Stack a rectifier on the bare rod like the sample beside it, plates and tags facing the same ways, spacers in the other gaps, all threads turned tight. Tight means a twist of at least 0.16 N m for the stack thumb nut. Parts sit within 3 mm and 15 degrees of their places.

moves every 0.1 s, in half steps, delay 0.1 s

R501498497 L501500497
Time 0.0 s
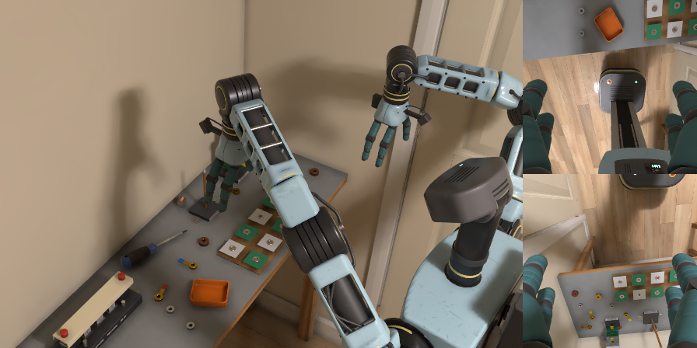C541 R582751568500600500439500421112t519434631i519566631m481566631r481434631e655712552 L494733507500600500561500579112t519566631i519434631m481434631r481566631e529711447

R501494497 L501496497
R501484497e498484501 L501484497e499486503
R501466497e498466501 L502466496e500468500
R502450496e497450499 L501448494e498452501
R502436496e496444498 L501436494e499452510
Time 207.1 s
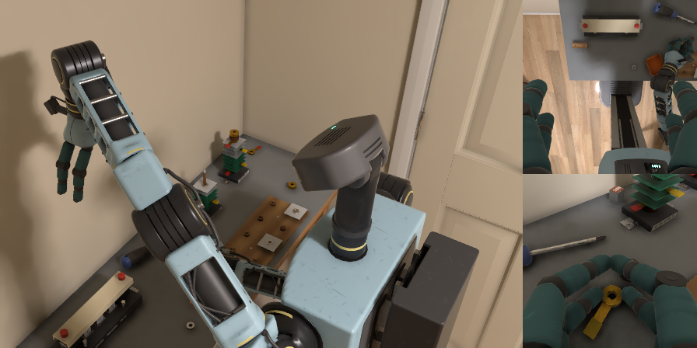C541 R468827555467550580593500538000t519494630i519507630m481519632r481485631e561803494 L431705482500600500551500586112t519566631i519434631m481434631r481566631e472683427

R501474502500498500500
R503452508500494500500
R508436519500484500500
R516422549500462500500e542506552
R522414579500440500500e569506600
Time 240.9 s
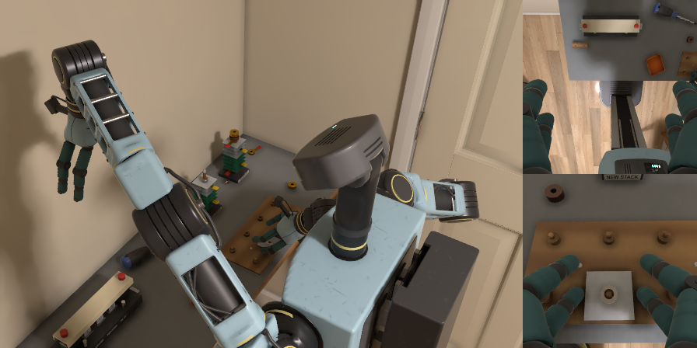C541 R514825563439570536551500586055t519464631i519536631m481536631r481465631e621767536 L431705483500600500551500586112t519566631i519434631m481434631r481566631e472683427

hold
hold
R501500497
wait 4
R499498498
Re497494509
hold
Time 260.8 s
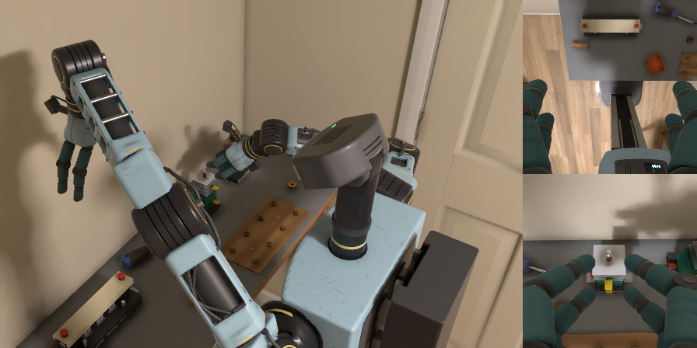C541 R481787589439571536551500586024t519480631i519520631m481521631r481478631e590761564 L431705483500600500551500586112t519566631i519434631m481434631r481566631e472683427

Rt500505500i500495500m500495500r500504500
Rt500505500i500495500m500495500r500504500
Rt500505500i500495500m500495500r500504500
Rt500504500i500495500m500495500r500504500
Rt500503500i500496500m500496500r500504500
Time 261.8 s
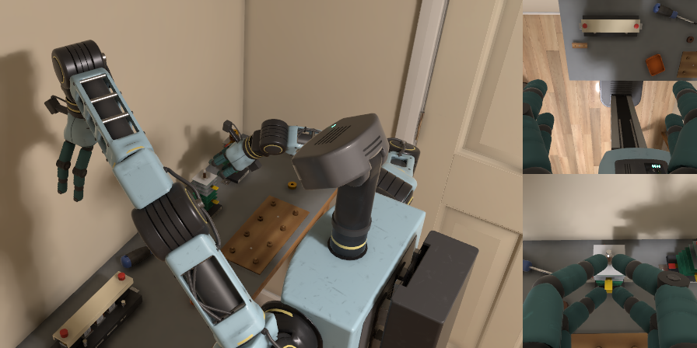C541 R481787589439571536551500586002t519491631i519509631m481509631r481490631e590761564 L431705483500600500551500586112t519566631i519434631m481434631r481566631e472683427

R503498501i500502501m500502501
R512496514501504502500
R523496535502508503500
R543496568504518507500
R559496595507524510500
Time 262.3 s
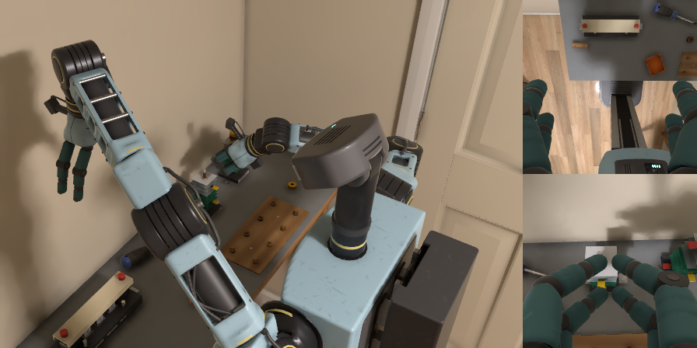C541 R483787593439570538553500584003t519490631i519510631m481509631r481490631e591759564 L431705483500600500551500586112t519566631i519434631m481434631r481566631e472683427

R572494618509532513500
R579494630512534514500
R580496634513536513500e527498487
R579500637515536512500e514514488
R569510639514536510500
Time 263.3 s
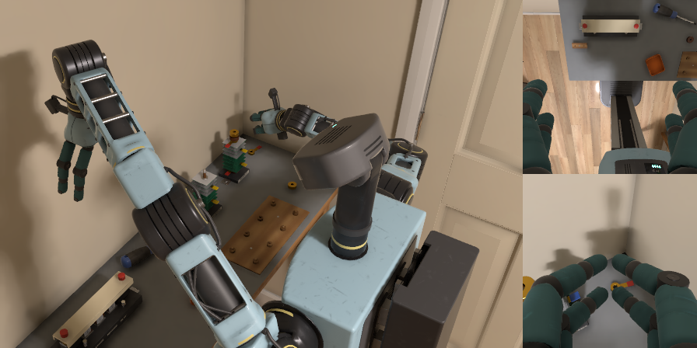C541 R507795651455552573585501552003t519490631i519510631m481510631r481490631e594761562 L431705483500600500551500586112t519566631i519434631m481434631r481566631e472683427

R488592522
R493586504
R495574496502500499500
R497562495
R497538495
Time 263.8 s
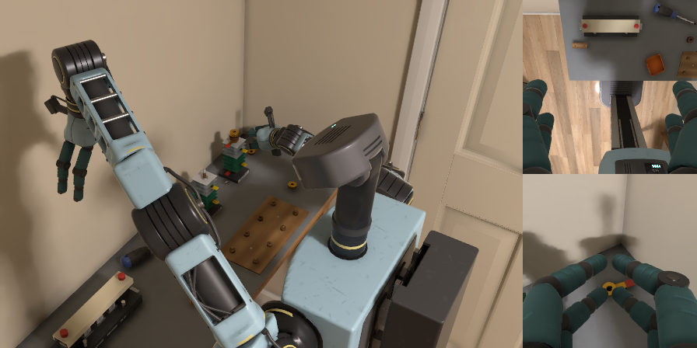C541 R505813656457550575587500549003t519490631i519510631m481510631r481490631e581773559 L431705483500600500551500586112t519566631i519434631m481434631r481566631e472682426

R499516496
hold
hold
hold
R500502507
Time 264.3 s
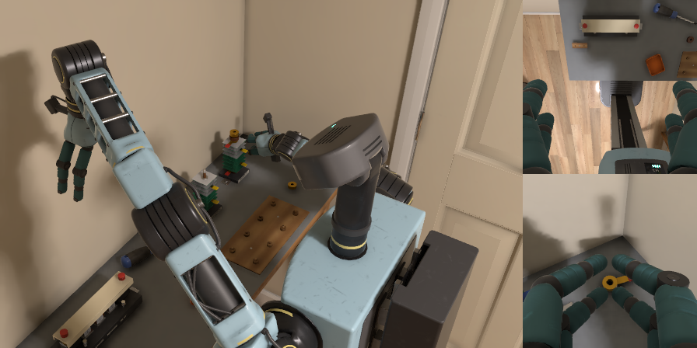C541 R505817656457550575587500549003t519490631i519510631m481510631r481490631e579775558 L431705483500600500551500586112t519566631i519434631m481434631r481566631e472683426

R497506517
R495510525
R493512526
R494512528
R496512527
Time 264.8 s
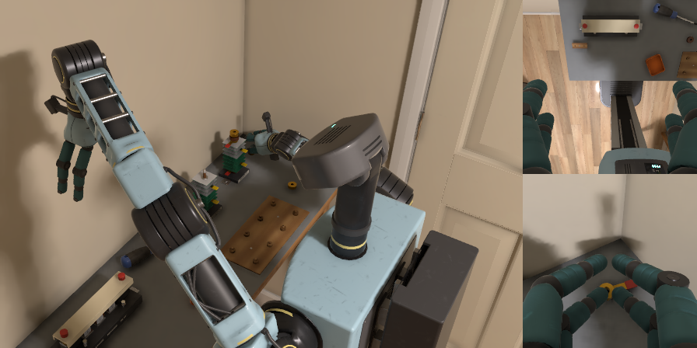C541 R504820660457550575587500549003t519490631i519510631m481510631r481490631e574774559 L431705483500600500551500586112t519566631i519434631m481434631r481566631e472683427

R498512518
R499514510
R499516503
R502516499
hold
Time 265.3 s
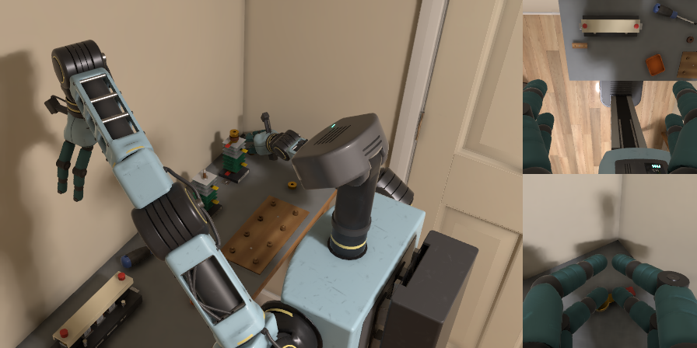C541 R504823664457550575587500549003t519490631i519510631m481510631r481490631e567772561 L431705483500600500551500586112t519566631i519434631m481434631r481566631e472682426

hold
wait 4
R499498496
R499500496
hold
R502500496
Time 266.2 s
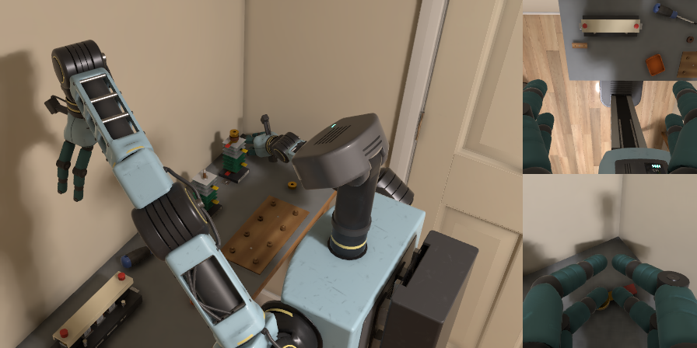C541 R503825664457550575587500549003t519490631i519510631m481510631r481490631e565772561 L431705483500600500551500586112t519566631i519434631m481434631r481566631e472683426

R502502496
hold
R507502493500502500500r500500501
R514502488
R524502482
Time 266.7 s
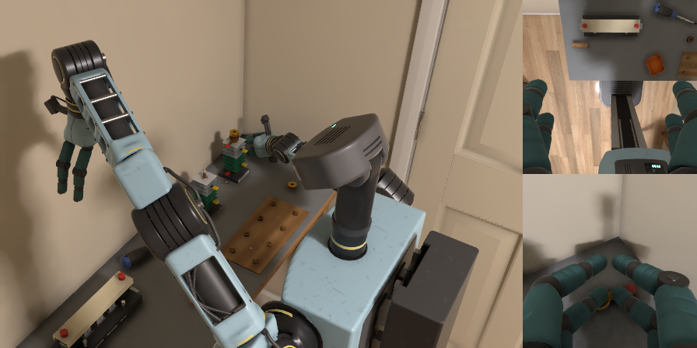C541 R504825664458550576587500549003t519490631i519510631m481510631r481491631e565773561 L431705482500600500551500586112t519566631i519434631m481434631r481566631e472683427

R530498480
R540498473
R545500470
R548500468r500501499
R548500468
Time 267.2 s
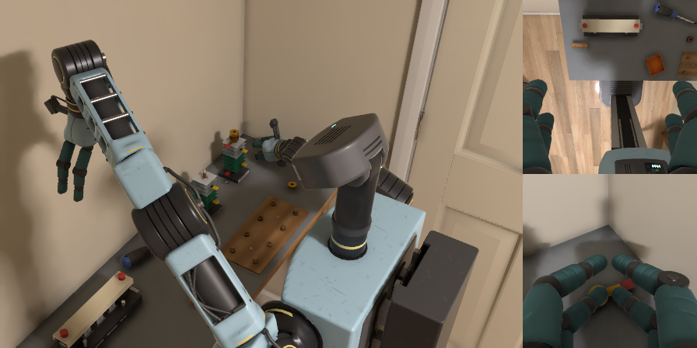C541 R511825660458550576587500548003t519490631i519510631m481510631r481490632e576776558 L431705483500600500551500586112t519566631i519434631m481434631r481566631e472683427

R546500472
R540502473
R532502479
R523500484
R515500490
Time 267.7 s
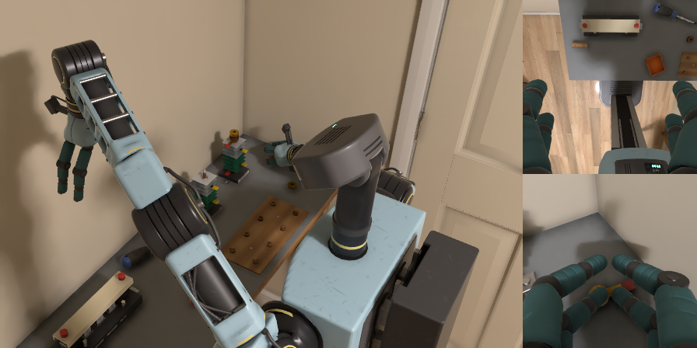C541 R519825654458550576587500549003t519490631i519510631m481510631r481491631e588777555 L431705483500600500551500586112t519566631i519434631m481434631r481566631e472683427

hold
hold
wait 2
R502476496t500490500i500510500m500510500r500489500
R501452497t500487500i500513500m500513500r500483500
R501430497r500484500
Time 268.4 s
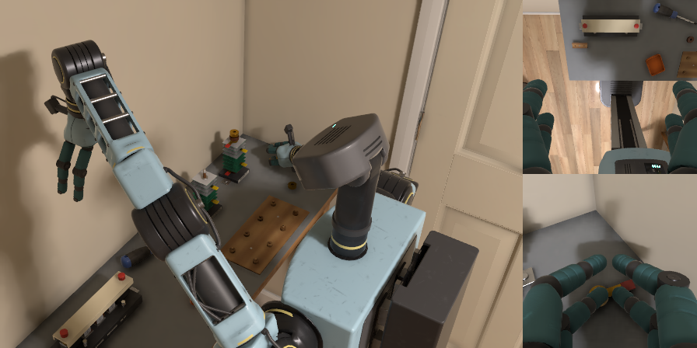C541 R521825654458550576587500548007t519488631i519512631m481512631r481489631e590777554 L431705483500600500551500586112t519566631i519434631m481434631r481566631e472683427

R501428497r500493500
R499450496m500503500r500499500
R499474496r500502500
Ri500501500
R502496499
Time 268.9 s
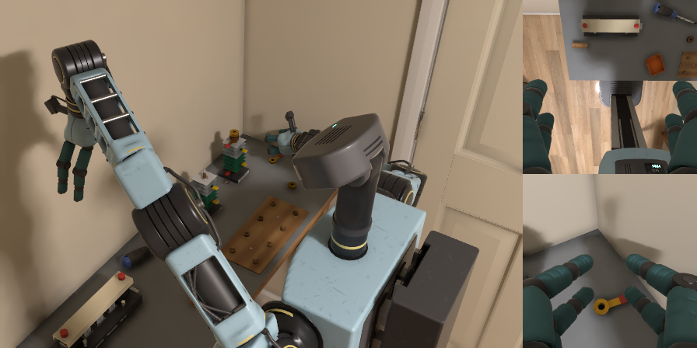C541 R521813654458550576587500549029t519477631i519522631m481523631r481476631e594772556 L431705483500600500551500586112t519566631i519434631m481434631r481566631e472683427

hold
R501498497
R499502496500510500500
R497506495500522500500e471536486
R494512494500542500500
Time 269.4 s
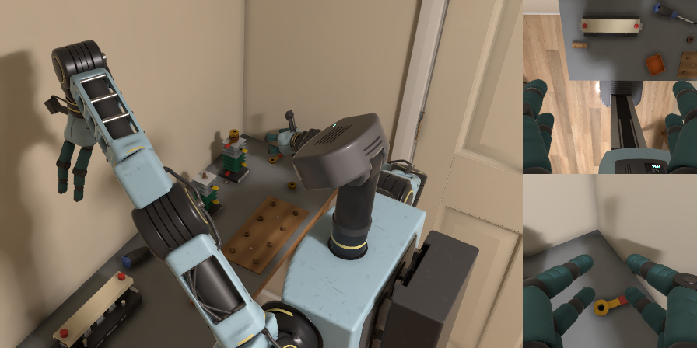C541 R521813654459550576588500548030t519477631i519523631m481523631r481477631e594773555 L431705483500600500551500586112t519566631i519434631m481434631r481566631e472683427

R489518495502560499500
R487520494503572501500e379566470
R486520493503574501500e369542480
R487514492503562501500e387518489
R490510492502546499500e411504497
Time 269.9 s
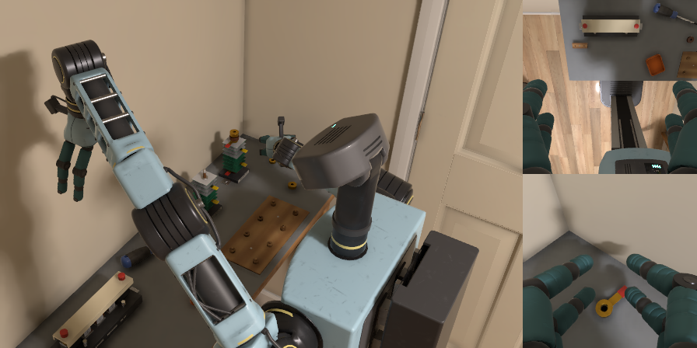C541 R520818654493550586600500508030t519477631i519523631m481523631r481477631e576785550 L431705483500600500551500586112t519566631i519434631m481434631r481566631e472683427

R496504493502526499500
hold
R501498497500504500500
hold
hold
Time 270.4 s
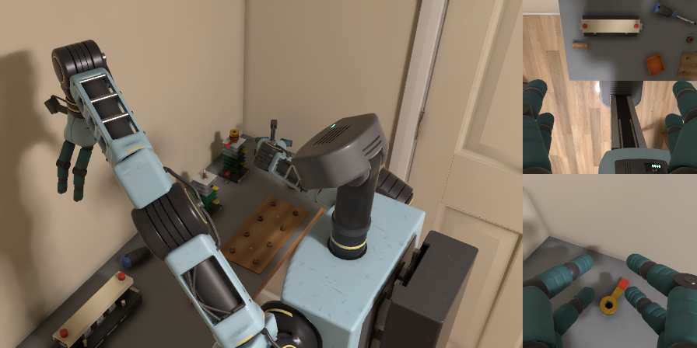C541 R519819653511550586599500487030t519477631i519523631m481523631r481477631e565786549 L431705483500600500551500586112t519566631i519434631m481434631r481566631e472682427

R501514497
R501530497500502500500
R501540497
R499538496e473506489
R499524496e478506488
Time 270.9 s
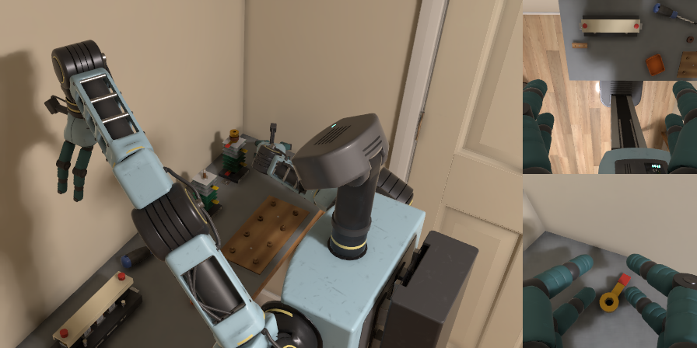C541 R519824653512550586599500486030t519477631i519523631m481523631r481477631e563786549 L431705483500600500551500586112t519566631i519434631m481434631r481566631e472683427

R501512494
hold
hold
hold
Rt500505500i500494500m500495500r500505500
hold
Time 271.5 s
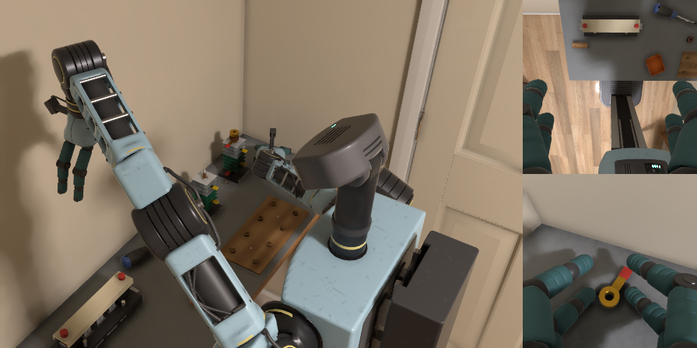C541 R519827653512550586599500486030t519477631i519523631m481523631r481477631e560787547 L431705483500600500551500586112t519566631i519434631m481434631r481566631e472682427

Rt500505500i500494500m500494500r500505500
Rt500505500i500494500m500494500r500505500
Rt500505500i500494500m500494499r500505500
Rt500505500i500494500m500493499r500505500
Rt500505500i500494500m500498499r500501500
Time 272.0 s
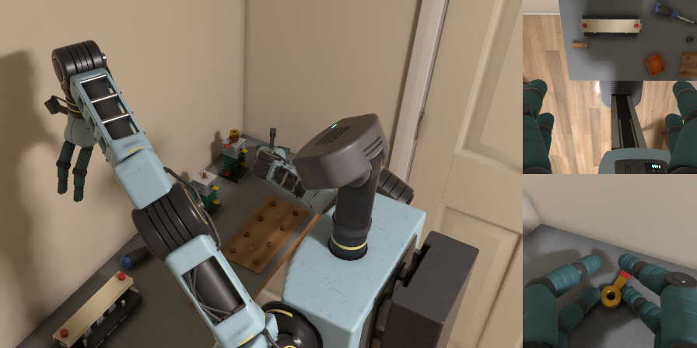C541 R519827653512550586599500486013t519485631i519515631m481519632r481483631e560787547 L431705482500600500551500586112t519566631i519434631m481434631r481566631e472683427

Rt500505500i500494499
Rt500505500i500494499
Rt500505500i500495500
Rt500505500
Rt500502499i500497498m500494498r500506498
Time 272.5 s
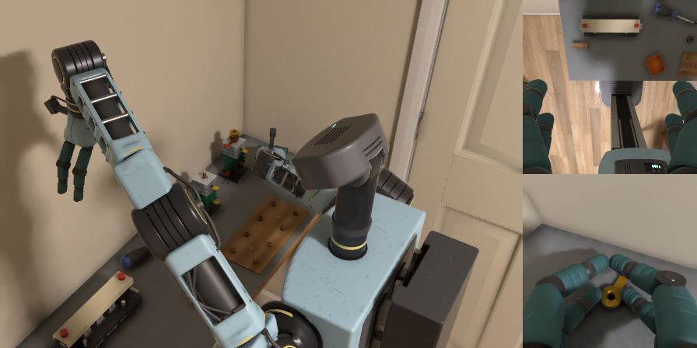C541 R519827653512550586599500486000t519492631i519507631m481519631r481484631e560787547 L431705483500600500551500586112t519566631i519434631m481434631r481566631e472683427

Ri500496497
hold
Rm500494498
Ri500497499
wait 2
Re488504493
R502500499e473510482
Re458514470
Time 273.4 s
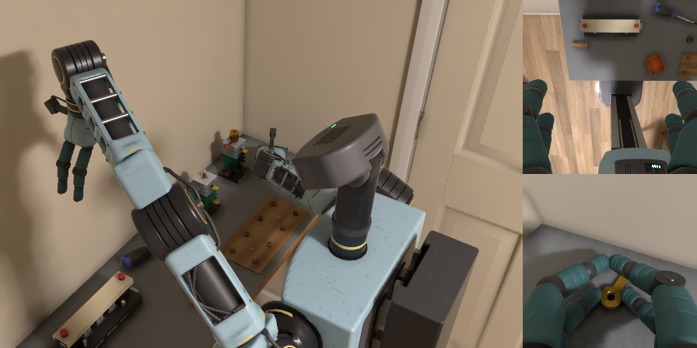C541 R518827653512550586599500486000t519493631i519506630m481518631r481484631e560787547 L431705483500600500551500586112t519566631i519434631m481434631r481566631e472682427

Re448514465
Re442510464
R502498496e443504466
R501490494e457502476
R501476494e476502482
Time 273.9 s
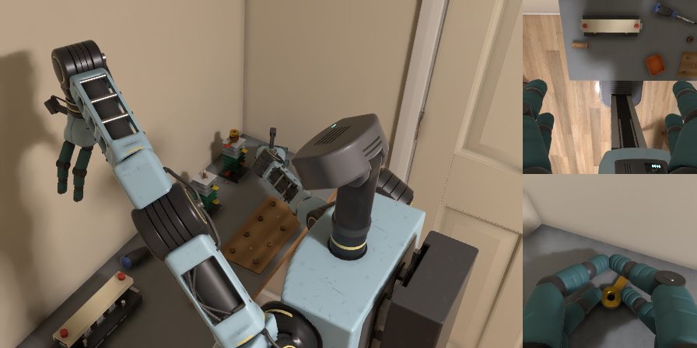C541 R519827653512550586599500487000t519493631i519506630m481518631r481484631e550790540 L431705483500600500551500586112t519566631i519434631m481434631r481566631e472683427

R501452487502492499500
R501434476500478500500
R499432452500454500500
R499436431501432502500e611546454
R497444416503414501500e655534469
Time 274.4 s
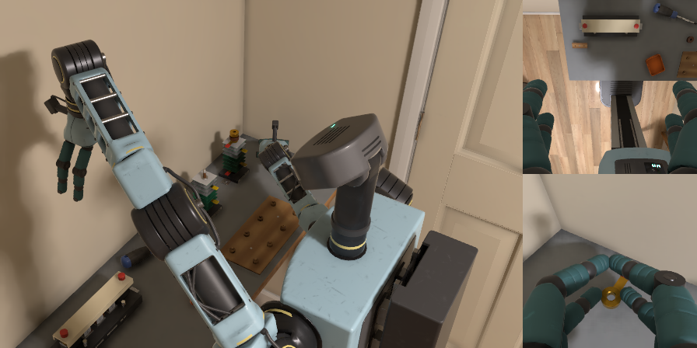C541 R518817648498551586600500503000t519493631i519506630m481518631r481484631e551794533 L431705483500600500551500586112t519566631i519434631m481434631r481566631e472683427

R489450408503404501500e680508493
R479462408500402500500e679478515
R472472411500400500500e666450536
R464486418500402500500e638430552
R458500422498402501500e599426561
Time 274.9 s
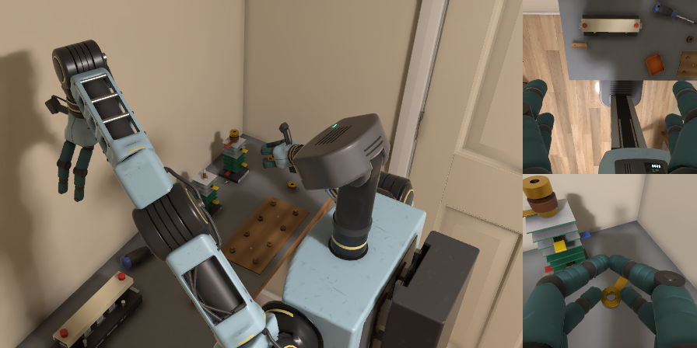C541 R514808629443550566575499566000t519493631i519506630m481518631r481484631e586796531 L431705483500600500551500586112t519566631i519434631m481434631r481566631e472683427

R451514430497402499500e546438565
R445526436497402499500e493460565
R439532442498404501500
R437538446499406503500
R446546452499420503500
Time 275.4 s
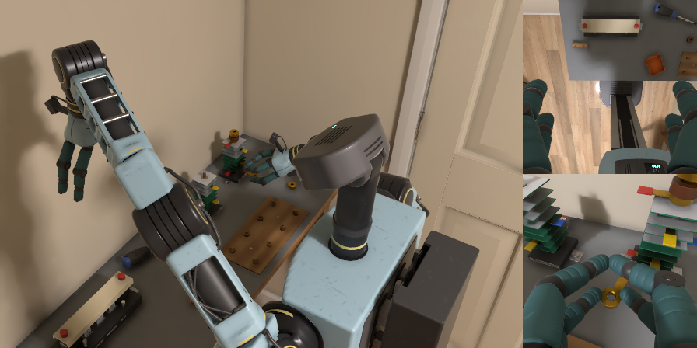C541 R501813614415551512514500599000t519493631i519506630m481518631r481484631e595785544 L431705483500600500551500586112t519566631i519434631m481434631r481566631e472683427

R458554463499438503500
R477554477500462500500
R491546487
R498534494
R502524496
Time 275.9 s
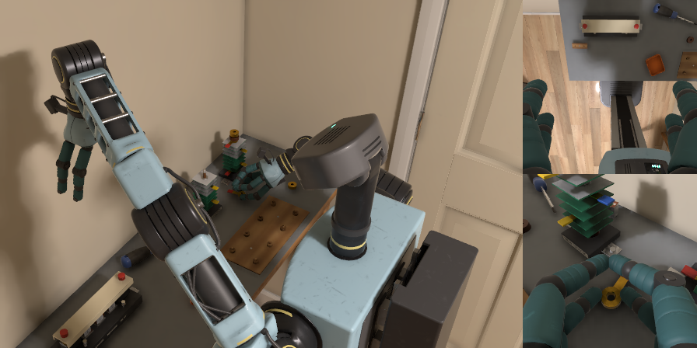C541 R494824608415550481478500598000t519493631i519506630m481518631r481484631e578783552 L431705483500600500551500586112t519566631i519434631m481434631r481566631e472683427

R501512497
hold
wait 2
Rt500500499i500499499m500495499r500505499
Rt500494500i500506500m500499499r500500499
Rt500486501i500515501m500505500r500493500
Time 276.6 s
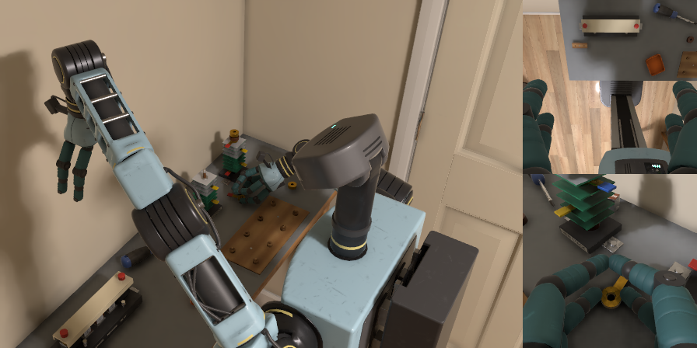C541 R494827607416550481479500598000t519493631i519506630m481518631r481484631e577783552 L431705483500600500551500586112t519566631i519434631m481434631r481566631e472683427

Rt500484501i500518501m500507500r500491500
Rm500507500r500491500
Rm500504500r500493500
Rm500501500r500495500
hold
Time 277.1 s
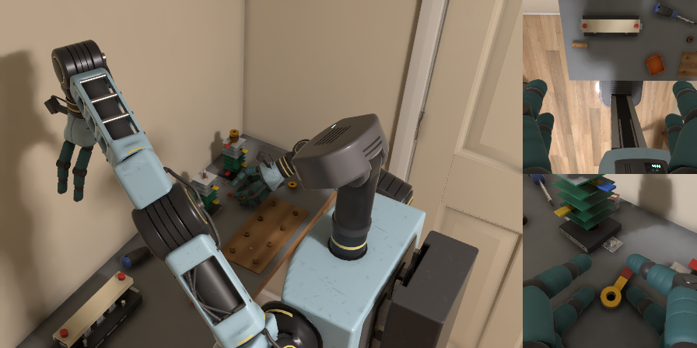C541 R494827608416550481479500598032t519476631i519524631m481525631r481475631e577783552 L431705483500600500551500586112t519566631i519434631m481434631r481566631e472683427

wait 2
R501490497r500501500
R501470497r500502500
R501450497
R502436496r500502500
R502442496
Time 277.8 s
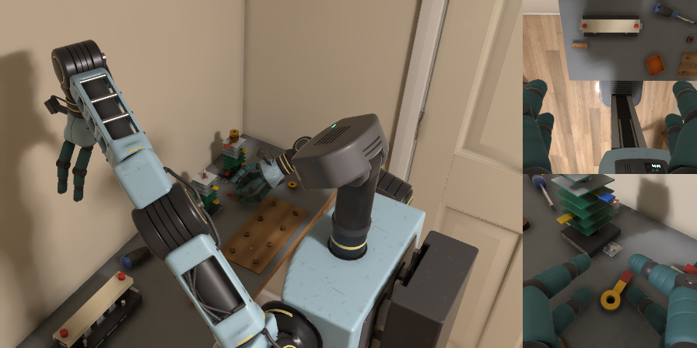C541 R494823608416550482479500598034t519475631i519525631m481525631r481474631e579783552 L431705483500600500551500586112t519566631i519434631m481434631r481566631e472683427

R502462496
hold
hold
hold
hold
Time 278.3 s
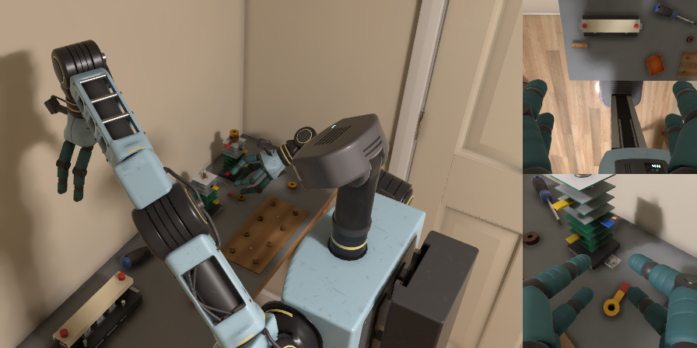C541 R494816607416550482479500598034t519475631i519525631m481525631r481475631e581782552 L431705483500600500551500586112t519566631i519434631m481434631r481566631e472683427

R501500497500512500500t500503499i500496499m500497499r500503499
R501502497500524500500t500507498i500490498m500491498r500509498
R501506497500546500500t500503499i500496499m500497499r500503499
R502508496500564500500t500499501i500502501m500501501r500499501
R502510496500580500500t500497501i500504501
R502508496501586502500
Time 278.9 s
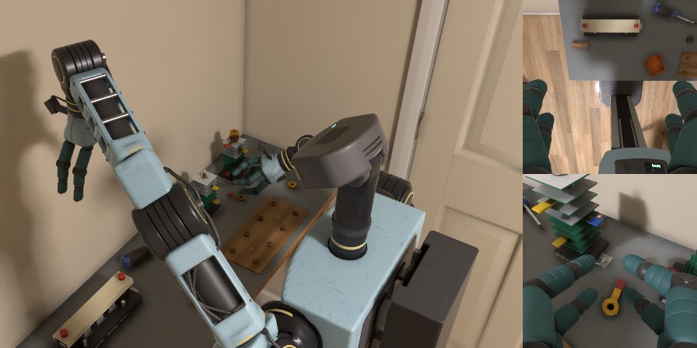C541 R494817608414551501501500600025t519479630i519520630m481521630r481479630e588785546 L431705483500600500551500586112t519566631i519434631m481434631r481566631e472683427

R498506494502586503500e508548418
R498502494503580505500
R499500498502568503500
R502500499501550502500
R502502499500530500500
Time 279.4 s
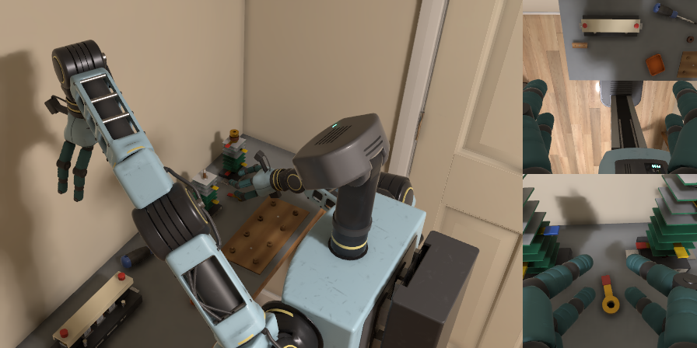C541 R494819609429550550557501582029t519477631i519523631m481523631r481477631e589796529 L431705483500600500551500586112t519566631i519434631m481434631r481566631e472683427

hold
hold
hold
hold
hold
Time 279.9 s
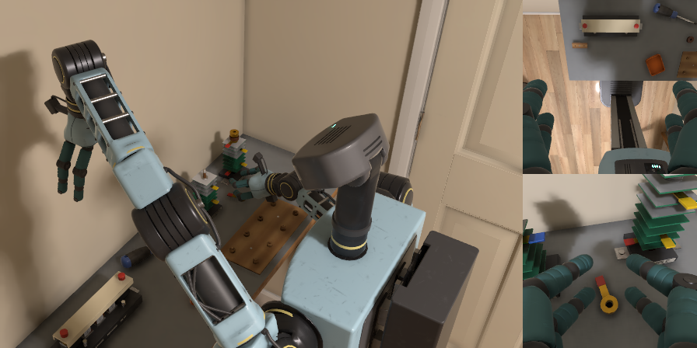C541 R495819609436550558568501574030t519477631i519523631m481523631r481477631e583800522 L431705483500600500551500586112t519566631i519434631m481434631r481566631e472683427

hold
R499498498
R499500498
hold
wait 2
R502514496
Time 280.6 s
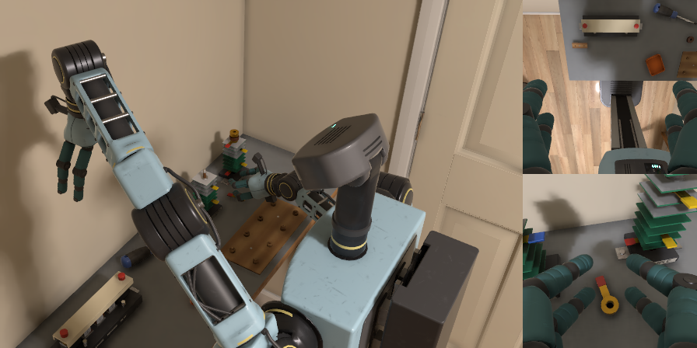C541 R494819609436550558568501574030t519477631i519523631m481523631r481477631e583800522 L431705483500600500551500586112t519566631i519434631m481434631r481566631e472683427

R502528496502502499500
R502540496
R502538496
R501526497
hold
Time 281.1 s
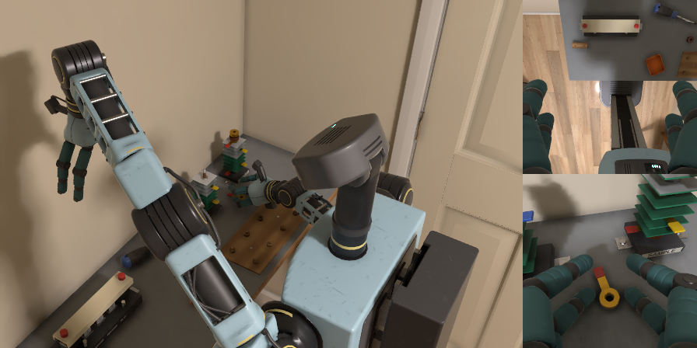C541 R495826609437550559568500573030t519477631i519523631m481523631r481477631e582800521 L431705483500600500551500586112t519566631i519434631m481434631r481566631e472683427

hold
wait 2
Rt500505500i500495500m500495500r500505500
hold
Rt500505500i500495500m500495500
Rt500505500i500495500m500495500r500505500
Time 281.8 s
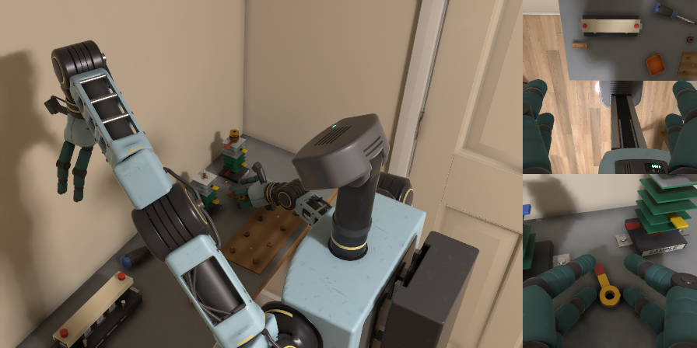C541 R495827609437550559568500573023t519481631i519520631m481521631r481479631e582800520 L431705482500600500551500586112t519566631i519434631m481434631r481566631e472683427

Rt500505500i500495500m500495500r500505500
Rt500505500i500495500m500494500r500506500
Rt500505500i500495500m500499500r500501500
R502502499t500505500i500495500r500501499
Rt500505500i500495500m500500499
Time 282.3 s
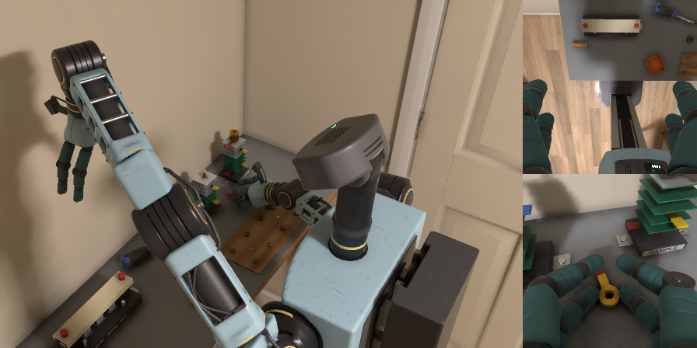C541 R495827609437550559568500573009t519488631i519513631m481517632r481481632e582800520 L431705482500600500551500586112t519566631i519434631m481434631r481566631e472683427

Rt500505500i500495500
Rt500505500i500495500
Rt500501499i500499499m500498499r500502499
Rt500503498i500495497m500493498r500507498
Rt500502498i500496497m500494498r500506498
